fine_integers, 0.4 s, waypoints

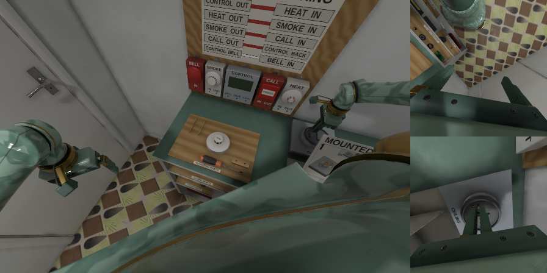R 268 -645 952, -1 1 -100, 74 -68 -1, 8. L 359 231 1050, 0 0 -100, 0 100 0, 110. Base. Camera 90 -27 1512, 50 -21 -84, -38 -92 0
26843,-64509,95222,-28675,-12626,95,782,35865,23065,105024,-8,31415,6,11000,0,0,0

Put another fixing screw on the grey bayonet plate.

26830,-64407,94133,-28727,-12500,98,0,35874,23075,105016,-8,31413,3,11000,3,0,1
